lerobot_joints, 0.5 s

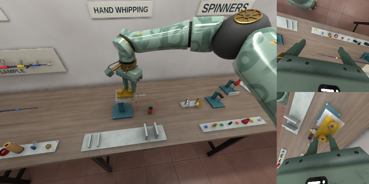R joints 118 8 -113 76 -94 90 -101, 545 -22 179, 0 0 -100, 69 72 0, 34. L joints 150 86 -117 116 156 -139 85, 374 431 283, 0 0 -100, 0 100 0, 110. Torso joints 267. Base. Head -8 45. Camera 176 -11 524, 70 -10 -71, -14 -99 0
{"right_j1.pos": 118.0, "right_j2.pos": 7.9, "right_j3.pos": -112.7, "right_j4.pos": 75.9, "right_j5.pos": -94.2, "right_j6.pos": 90.2, "right_j7.pos": -101.1, "right_grip.pos": 31, "left_j1.pos": 150.1, "left_j2.pos": 85.5, "left_j3.pos": -117.2, "left_j4.pos": 116.4, "left_j5.pos": 156.4, "left_j6.pos": -138.7, "left_j7.pos": 85.2, "left_grip.pos": 100, "t1.pos": 267.4, "forward.pos": 0.0, "left.pos": 0.0, "turn_left.pos": 0.0, "pan.pos": -8.1, "tilt.pos": 45.0}

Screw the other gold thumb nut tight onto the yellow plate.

{"right_j1.pos": 118.5, "right_j2.pos": 7.6, "right_j3.pos": -113.5, "right_j4.pos": 75.9, "right_j5.pos": -93.2, "right_j6.pos": 89.5, "right_j7.pos": -163.8, "right_grip.pos": 31, "left_j1.pos": 150.1, "left_j2.pos": 85.5, "left_j3.pos": -117.2, "left_j4.pos": 116.4, "left_j5.pos": 156.4, "left_j6.pos": -138.6, "left_j7.pos": 85.2, "left_grip.pos": 100, "t1.pos": 267.4, "forward.pos": 0.1, "left.pos": 0.1, "turn_left.pos": 0.0, "pan.pos": -8.1, "tilt.pos": 45.0}
